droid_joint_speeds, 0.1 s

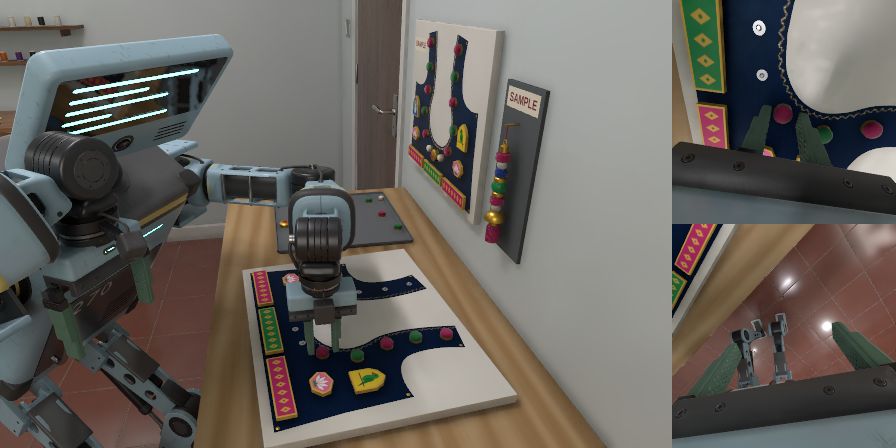R joints 151 51 -76 125 -55 107 -99, 358 -213 219, 0 0 -100, 0 -100 0, 110. L joints 125 13 -83 84 -91 98 10, 548 26 44, 0 1 -100, 87 50 0, 32. Torso joints 275. Base. Camera 811 -576 590, -33 84 -43, 93 36 -1

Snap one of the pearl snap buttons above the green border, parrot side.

[0.00, -0.02, 0.00, -0.01, 0.00, 0.00, 0.01, 0.00, 0.11, 0.29, 0.12, 0.32, 0.15, 0.15, 0.05, 0.75, 0.000, 0.000, 0.000, 0.00]
